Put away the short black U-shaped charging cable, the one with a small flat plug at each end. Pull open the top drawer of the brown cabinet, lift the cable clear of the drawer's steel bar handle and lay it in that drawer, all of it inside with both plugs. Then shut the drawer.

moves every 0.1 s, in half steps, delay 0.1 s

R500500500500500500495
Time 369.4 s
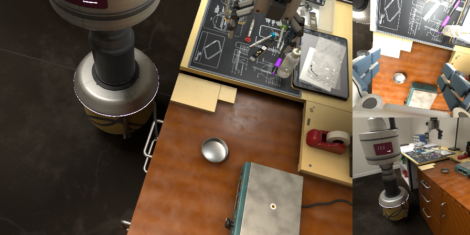C561 R563640382500600500597500475120e520512409

R487506495503500499500
R469516486508500496485
R443530475514500492500
R425540466519500488484
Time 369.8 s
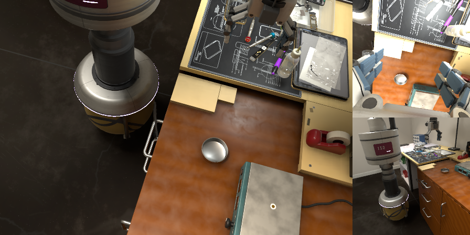C561 R557643380503600505597499475105e517512404

R412546461522500487500
R407550457522500487485
R409550458520500486500
R408552460518498485485
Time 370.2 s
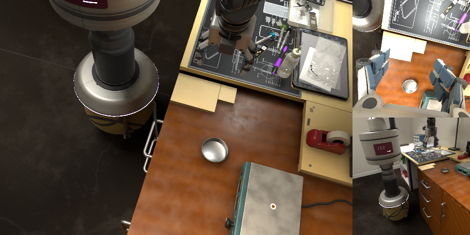C561 R537655370514597522596492474086e507518387

R408550462514498484500
R407552463511498483484
R408554466507500481500
R410556467503500480486
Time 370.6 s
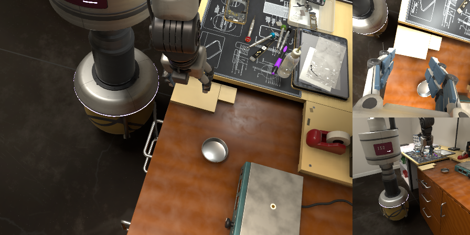C561 R520664364525592529595483474068e492528371

R412558467499500478500
R409560469494502476486
R410560471489502477500
R410562471486504475486
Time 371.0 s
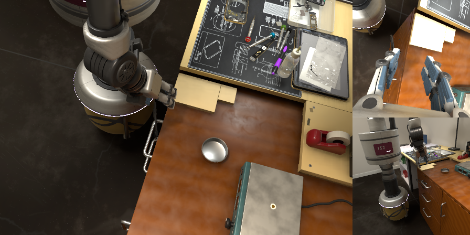C561 R499678356543587525589464474049e472541361

R412562472484506475500
R412564472484506475486
R425570472480506473500
R448578474478508473489
